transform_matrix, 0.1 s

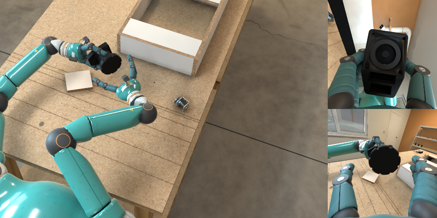R 573 13 295, 61 79 -8, 78 -58 22, 126, tips 0 -75 146, 12 74 147, -12 74 147. L 620 70 281, -1 -99 14, -6 14 99, 38, tips 0 33 145, 12 -22 146, -12 -23 147. Camera -392 -455 1569, 56 15 -81, 35 -93 7
right matrix: -0.122 0.785 0.608 0.573 0.199 -0.581 0.790 0.013 0.972 0.217 -0.085 0.295; gripper: 0.126; thumb: 0.000 -0.075 0.146; index: 0.012 0.074 0.147; middle: -0.012 0.074 0.147
left matrix: 0.998 -0.059 -0.014 0.620 -0.005 0.136 -0.991 0.070 0.060 0.989 0.136 0.281; gripper: 0.038; thumb: 0.000 0.033 0.145; index: 0.012 -0.022 0.146; middle: -0.012 -0.023 0.147

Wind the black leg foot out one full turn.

right matrix: -0.122 0.785 0.607 0.581 0.199 -0.580 0.790 0.021 0.972 0.217 -0.086 0.293; gripper: 0.110; thumb: 0.000 -0.063 0.146; index: 0.012 0.062 0.147; middle: -0.012 0.062 0.147
left gripper: 0.024; thumb: 0.000 0.004 0.135; index: 0.012 0.003 0.137; middle: -0.012 0.003 0.137
